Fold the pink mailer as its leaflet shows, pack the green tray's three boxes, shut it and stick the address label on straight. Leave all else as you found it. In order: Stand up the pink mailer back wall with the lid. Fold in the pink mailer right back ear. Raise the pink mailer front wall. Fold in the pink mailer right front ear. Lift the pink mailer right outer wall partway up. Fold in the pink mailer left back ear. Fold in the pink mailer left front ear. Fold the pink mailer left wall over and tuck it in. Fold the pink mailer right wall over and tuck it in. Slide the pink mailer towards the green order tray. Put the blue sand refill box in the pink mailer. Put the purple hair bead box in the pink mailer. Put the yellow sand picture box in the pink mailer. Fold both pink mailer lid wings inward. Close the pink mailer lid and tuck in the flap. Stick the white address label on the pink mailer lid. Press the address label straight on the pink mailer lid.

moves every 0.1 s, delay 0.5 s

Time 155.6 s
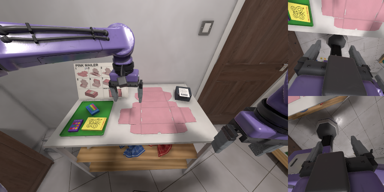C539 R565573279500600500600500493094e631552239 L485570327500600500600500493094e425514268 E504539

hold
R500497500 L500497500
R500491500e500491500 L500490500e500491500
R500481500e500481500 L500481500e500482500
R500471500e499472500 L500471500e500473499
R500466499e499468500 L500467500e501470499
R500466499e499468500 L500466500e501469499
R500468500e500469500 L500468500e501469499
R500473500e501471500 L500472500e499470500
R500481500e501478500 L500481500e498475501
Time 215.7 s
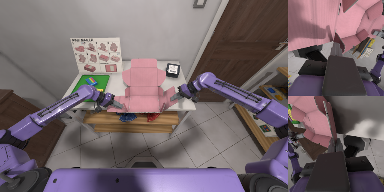C552 R548631343439579500579561500006e626576273 L463639335572569501569428501000e377593265 E500552

L477551483508454476500
L487547497504463487500
L496533512
L506517528500489498500e506527506
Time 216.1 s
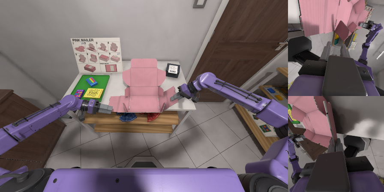C552 R548631343439579500579561500006e627576273 L448637325592538506538408501034e370585249 E500552

L512507538e508530509
L514502540
L513500538
L509499528
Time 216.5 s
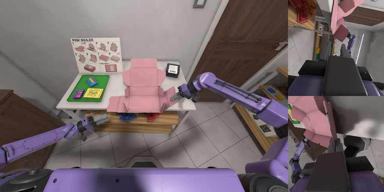C552 R548631343439579500579561500006e626576273 L441648319588504547505400500034e369584242 E500552

L505500517500499501466
L502500507
hold
hold
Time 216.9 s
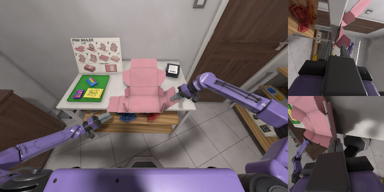C552 R548631343439579500579561501006e626576273 L444653330584503555503400500034e371595245 E500552

hold
hold
hold
hold
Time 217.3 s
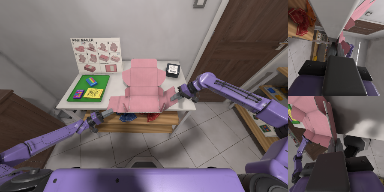C552 R548631343439579500579561500006e626576273 L446652335583503555503400500007e372597247 E500552

R501498501500500500517
R503494503
R512483503
R521470502500498500500
R529455502502493498500
R529447502505485495500
R515453504510472490500e491486515
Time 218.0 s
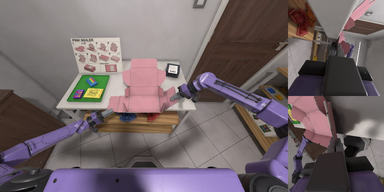C552 R548631343439579500579561500022e626576273 L445652336583503555503400500007e372597247 E500552

R496465505514460486503e479487533
R476479507516451483500e468488546
R461489510518447481508e460489551
R445499511518446481500
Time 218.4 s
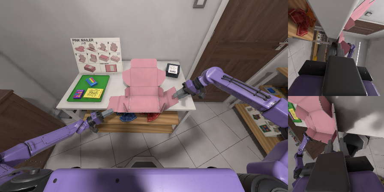C552 R554622344439579499579561503023e627574271 L445652336583503555503400500007e372597247 E500552

R433507513519447481508
R424513514518448482500e431493554
R420516515518448482507e425499549
R420522515518450483500e421505543
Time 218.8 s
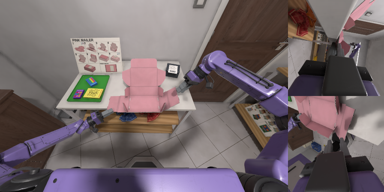C552 R553611345453588489577547543034e623570278 L445652336583503555504400500007e372597247 E500552

R425530514517454484500e424512534
R443549511513466488500e443524522
R465567506508479493500e464535512
R484581503505490497500e482543505
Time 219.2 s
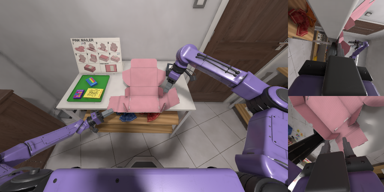C552 R531613350482598488541519589049e601566298 L446652336583503555503400500006e372597247 E500552

R494586501e493546499
R498577500
R500562500
R500539500
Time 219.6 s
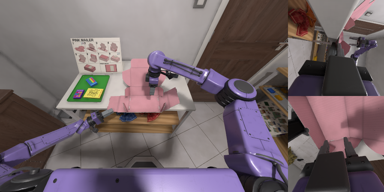C552 R513622354499600497505503600049e584569306 L446652336583503555503400500007e373597247 E500552

hold
hold
R500507499500500500500
hold
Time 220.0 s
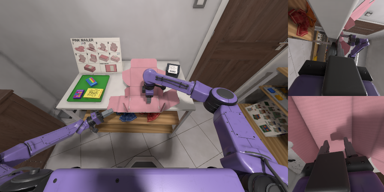C552 R510647354501600500499500600049e579582307 L445652336583503556503400500007e372597247 E500552

hold
L500488500
L501475500500501501528
L504464501500501504500
